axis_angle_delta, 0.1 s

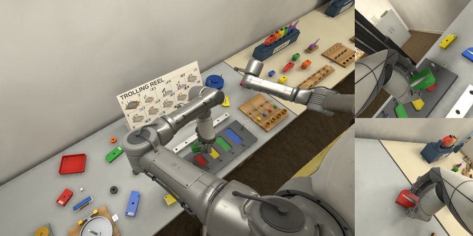R 646 -498 19, -1 0 -100, 43 -90 0, 34, tips 14 25 134, 26 75 135, 7 76 135, -11 47 60. L 457 36 112, 0 0 -100, 94 -34 0, 34, tips 14 -25 134, 26 -75 135, 7 -75 135, -11 -47 60. Base. Camera 157 392 952, 47 -35 -81, -60 -80 -1

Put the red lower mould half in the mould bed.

right position: 0.0 0.0 -0.1; gripper: 1.9; thumb: 0.2 2.3 -0.7; index: -0.2 -1.3 -0.3; middle: 0.0 -1.1 -0.4; ring: 0.0 -0.1 0.0
left position: -0.9 -4.2 0.1; rotation: 0.01 -0.02 -1.00 22.0; gripper: 1.9; thumb: 0.1 -2.4 -0.6; index: -0.2 1.3 -0.3; middle: 0.0 1.1 -0.3; ring: 0.0 0.1 0.0
base: 0.0 0.0 0.0
